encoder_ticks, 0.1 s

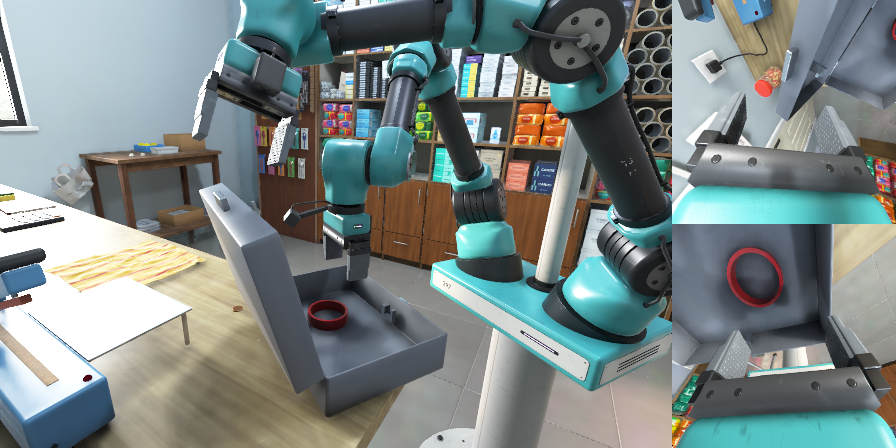R joints -29 36 110 -24 46 48, 554 -32 100, 1 1 -100, 0 -100 -1, 94. L joints -28 43 63 -42 75 -47, 752 76 336, 34 25 -90, -93 -6 -37, 85. Camera 828 512 370, -40 -86 -30, -91 42 2
1719,2455,3299,1773,2576,2589,94,1726,2539,2770,1571,2903,1511,85

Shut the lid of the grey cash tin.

1725,2413,3391,1751,2532,2614,94,1735,2555,2781,1663,2880,1482,85
